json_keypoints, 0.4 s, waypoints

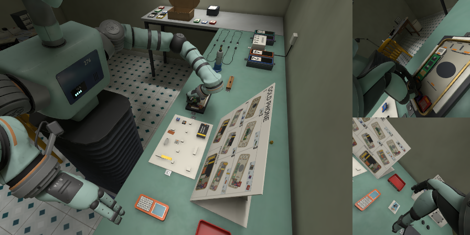R 438 -325 267, 0 0 -100, 100 0 0, 81, tips 13 -10 103, 18 89 104, 3 90 105. L 447 277 15, 0 0 -100, 99 -11 0, 0, tips 14 -33 90, 17 -42 91, 5 -37 58. Base. Camera 627 -355 629, -27 62 -74, 93 38 -2
{"right": {"points": [438.4, -325.2, 386.8, 387.8, -324.9, 266.9, 488.4, -325.0, 266.6], "thumb": [12.6, -10.3, 103.3], "index": [17.8, 89.0, 104.3], "middle": [3.4, 89.6, 105.3]}, "left": {"points": [447.2, 276.7, 135.5, 457.3, 275.8, 15.5, 437.4, 278.1, 15.5], "thumb": [14.3, -33.2, 90.2], "index": [17.0, -42.2, 91.2], "middle": [5.4, -36.9, 57.7]}, "base": [0.0, 0.0, 0.000]}

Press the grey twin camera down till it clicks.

{"right": {"points": [437.4, -325.1, 387.4, 386.9, -324.8, 267.5, 487.5, -324.9, 267.4]}, "left": {"points": [446.4, 277.7, 138.5, 456.7, 276.6, 18.5, 436.3, 278.9, 18.5], "thumb": [14.6, -35.0, 89.8], "index": [16.2, -39.7, 90.1], "middle": [5.4, -36.9, 57.6]}, "base": [0.0, 0.1, 0.000]}
